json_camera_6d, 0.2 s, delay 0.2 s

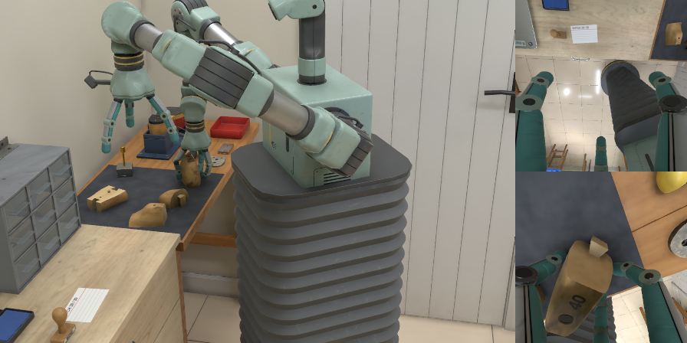R -191 3 2280, 2 90 43, 94 -16 30, 58, tips 0 -62 146, 20 12 146, -22 13 146. L -256 -78 1514, 3 90 43, -33 -39 86, 142, tips 0 82 147, 71 -41 147, -71 -41 147. Base. Camera 1001, -3 -90 -43
{"right": {"position": [-0.191, 0.003, 2.280], "rotation": [-0.342, -0.395, 0.853, 0.939, -0.164, 0.301], "gripper": 0.058, "thumb": [0.000, -0.062, 0.146], "index": [0.020, 0.012, 0.146], "middle": [-0.022, 0.013, 0.146]}, "left": {"position": [-0.256, -0.078, 1.514], "rotation": [-0.943, 0.165, -0.289, -0.332, -0.394, 0.857], "gripper": 0.142, "thumb": [0.000, 0.082, 0.147], "index": [0.071, -0.041, 0.147], "middle": [-0.071, -0.041, 0.147]}, "base": [0.000, 0.000, 0.000]}

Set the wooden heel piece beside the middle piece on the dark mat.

{"right": {"position": [-0.191, 0.003, 2.280], "rotation": [-0.342, -0.395, 0.853, 0.939, -0.165, 0.301], "gripper": 0.050, "thumb": [0.000, -0.062, 0.146], "index": [0.014, 0.008, 0.146], "middle": [-0.017, 0.010, 0.146]}, "left": {"position": [-0.256, -0.078, 1.514], "rotation": [-0.943, 0.164, -0.290, -0.332, -0.395, 0.857], "gripper": 0.142, "thumb": [0.000, 0.082, 0.147], "index": [0.071, -0.041, 0.147], "middle": [-0.071, -0.041, 0.147]}, "base": [0.000, 0.000, 0.000]}
